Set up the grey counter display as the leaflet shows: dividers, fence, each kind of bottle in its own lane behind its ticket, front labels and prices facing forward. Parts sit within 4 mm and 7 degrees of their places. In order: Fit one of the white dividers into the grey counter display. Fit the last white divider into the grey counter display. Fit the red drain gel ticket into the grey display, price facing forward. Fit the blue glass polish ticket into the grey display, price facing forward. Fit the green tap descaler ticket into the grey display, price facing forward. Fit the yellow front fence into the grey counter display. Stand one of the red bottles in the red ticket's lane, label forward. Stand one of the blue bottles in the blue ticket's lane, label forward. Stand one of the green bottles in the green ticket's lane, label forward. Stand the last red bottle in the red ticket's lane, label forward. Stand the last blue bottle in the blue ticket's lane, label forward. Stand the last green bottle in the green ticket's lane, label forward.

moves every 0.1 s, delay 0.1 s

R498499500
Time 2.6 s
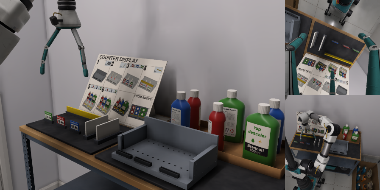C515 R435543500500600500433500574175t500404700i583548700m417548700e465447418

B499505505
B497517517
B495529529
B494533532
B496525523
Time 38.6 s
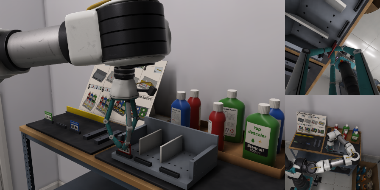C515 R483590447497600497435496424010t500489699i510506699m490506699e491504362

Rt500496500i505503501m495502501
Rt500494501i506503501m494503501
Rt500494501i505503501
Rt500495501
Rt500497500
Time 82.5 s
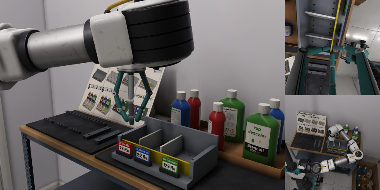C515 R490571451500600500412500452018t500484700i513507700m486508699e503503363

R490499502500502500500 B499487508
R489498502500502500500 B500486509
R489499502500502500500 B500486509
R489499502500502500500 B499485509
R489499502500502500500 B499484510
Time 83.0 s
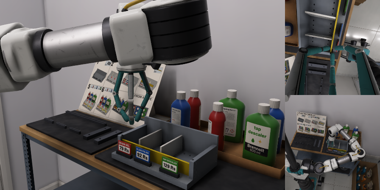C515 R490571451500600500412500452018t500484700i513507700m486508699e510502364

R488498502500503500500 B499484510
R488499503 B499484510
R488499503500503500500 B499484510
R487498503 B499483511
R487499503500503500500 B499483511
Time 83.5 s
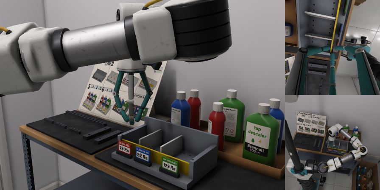C515 R490571451500600500412500452018t500484700i513507700m486508699e519501367

R487499503 B499483511
R487499502500503500500 B499483511
R487498503500503500500e499494506 B499482511
R487498503500503500500 B499482511
R487499503500503500500 B499483511
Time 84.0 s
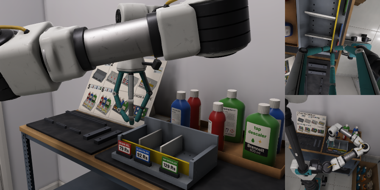C515 R490571451500600500412500452018t500484700i513507700m486508699e527499371

R487499502 B499483511
R486499503500502500500 B499482511
R487499503500503500500 B499482511
R488499502500503500500 B499483511
R488499502500503500500 B499483510
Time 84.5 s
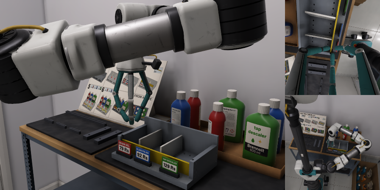C515 R490571451500600500412500452018t500484700i513507700m486508699e536497375

R487499503 B499483510
R487499502500502500500 B499483511
R487499502500503500500 B499484511
R487499502 B499484510
R488498503501503500500 B499485509
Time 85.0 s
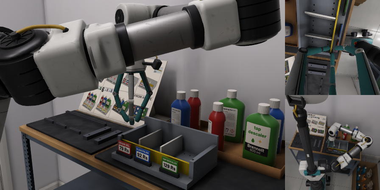C515 R490571451500600500412500452018t500484700i513507700m486508699e543496380

R489498503 B499485509
R489499502500502500500 B499485509
R489499502500502500500 B499485509
R489499502500502500500 B499486509
R490499502500502500500 B499487509
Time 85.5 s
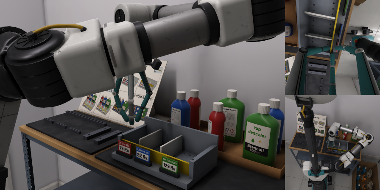C515 R490571451500600500412500452018t500484700i513507700m486508699e549495385

R489499502500502500500 B499488508
R490499502500502500500 B499488508
R491499501500502500500 B499488507
R492499501500502500500 B500489507
R492499501 B500490506
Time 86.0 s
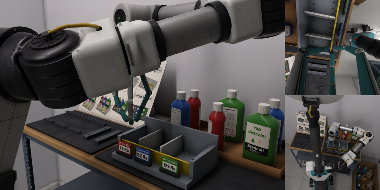C515 R489571451500600500412500452018t500484700i513507700m486508699e553493389

R492499501500501500500 B499491506
R492499501500501500500 B499491505
R493498500e499496500 B500492505
R494499501500501500500e498495501 B500493505
R495499501500501500500e499499501 B499494504
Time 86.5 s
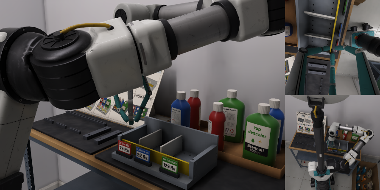C515 R489571451500600500412500452018t500484700i513507700m486508699e556492393

R494498500 B499494503
R495499500500501500500 B500495503
B500496503
R497499501500501500500 B500497502
hold
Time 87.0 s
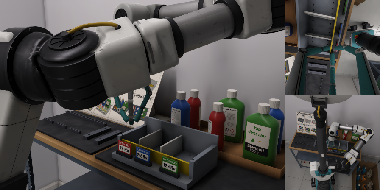C515 R489571451499600500412499452018t500484700i513507700m486508699e557492394

B500499501
hold
hold
R498499499
hold
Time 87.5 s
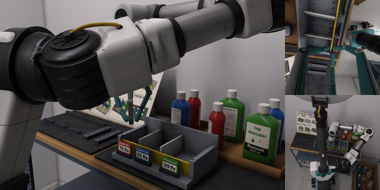C515 R489571451499600500412499452018t500484700i513507700m486508699e557491395

hold
R502488500500498500500t500495500i505503500m495503500
R508477502500495500500t500489500i510506500m490506500
R520471505500488500500t500486500i513508500m487507500
R534473509500481500500t500490500m491505500
R549478513500473500500
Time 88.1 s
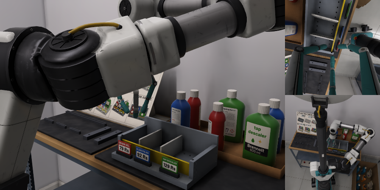C515 R496563452499600500419499441047t500470700i526515700m474515699e559491390

R560483515500466499500
R566486517500462499500e509512475
R568486517501461499500e506509479
R569486518501461499500e505508483
R569486517501461499500e504508488
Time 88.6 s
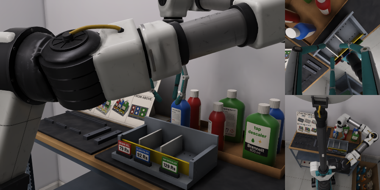C515 R525556460499600500462499407050t500469700i527516700m473516699e562496380

R567486517500461499500e502505496
R565488517501462499500e501504500
R556494515501466499500e500502503
R546502512501472499500
R530512508500481499500
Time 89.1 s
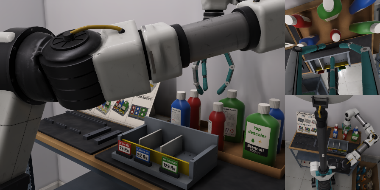C515 R553553466499600500516500401050t500469700i527516700m473516699e562497379

R517517504500489499500
R507514501
R501507500501498499500
hold
hold
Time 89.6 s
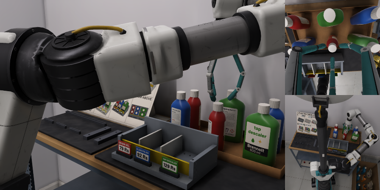C515 R558559468500600500526500403050t500469700i527516700m473516699e563499380

hold
R498507499t500503500i497498500m502499500
R497516499t500505500i495497500m504498500
R497521499t500505500
R497518500t500505500i495497500m504498500
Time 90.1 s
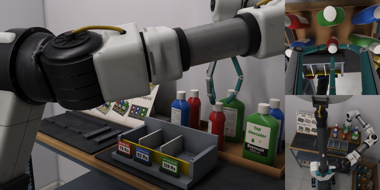C515 R558563468500600500526500403041t500473700i523514700m476514699e563501379

R498511499t500505500i495497500m504498500
Rt500505500i495497500m504498500
Rt500505500i495497500m504498500
Rt500505500i500500499m504498500
R498499500t500501500m504498500
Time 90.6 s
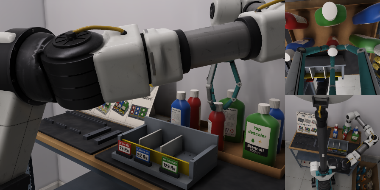C515 R558566467500600500526500403029t500481700i519511700m482511699e564502379

Rt500501499i498499499m500499500
Rt500508497i488492497m508494497
Rt500514495i481489494m514491494
Rt500516495i480488493m518490493
hold
Rm518490493
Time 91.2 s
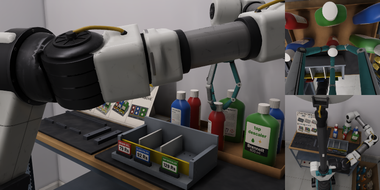C515 R558567468500600500526500403025t500482699i517510699m483510699e564502379

R498497499m518489493
R498491499
R498481499
R498465500500501500500t500515495i479487492m520489492
R496453500500503499500t500517494i477486490m522487491
R487451500500512499500t500519493i474485489m525486489e495482506
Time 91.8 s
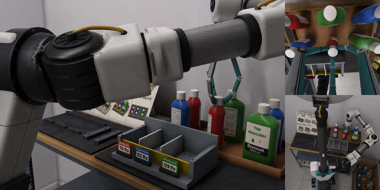C515 R557557468500600500525500403025t500482698i517510699m483510699e563499380

R478457500500523499500t500520493i474484489m525485489e495483506
R470468499500532500500t500519494e495485507
R467477500500537500500e496489505
R465483500500540500500e496490506
R464485500500541500500e496490505
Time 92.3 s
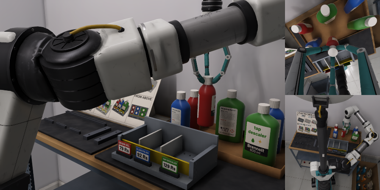C515 R546544468500600500478500402025t500483698i516510699m483510699e561492383

R463484500500541500500
R464485500500540501500
R464486500500540501500
R464486500500541500500
R464486499500541500500e493487508
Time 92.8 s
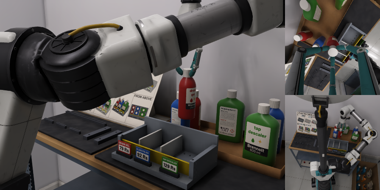C515 R530538468500600500425500434025t500483698i516510699m483510699e558487387

R464486500500541500500e492485508
R464486500500541501500e492485507
R464487500500541501500
R464488500500541500500
R464491500500540500500
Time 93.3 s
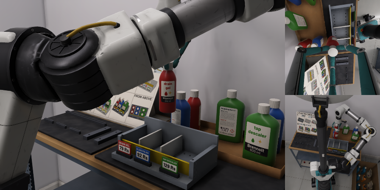C515 R515533469500600500400500492025t500483698i516510699m483510699e554480392

R466498500500539500500
R469507499500536501500
R476517499500527501500
R484521499500517500500e500502503
R492517499500509500500i473485489m526486489
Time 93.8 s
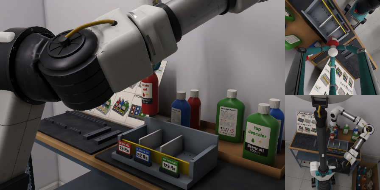C515 R503537469500600500408500539025t500483698i516510699m483510699e551477396

hold
hold
hold
hold
R500506500500500501500
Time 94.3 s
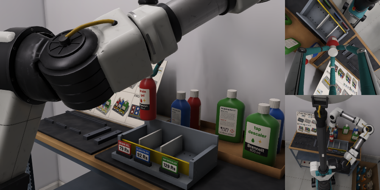C515 R502540469500600500409500542025t500483698i516510699m483511699e551477396

R501515500
R501528500
R500535499
R498538499
R498535499
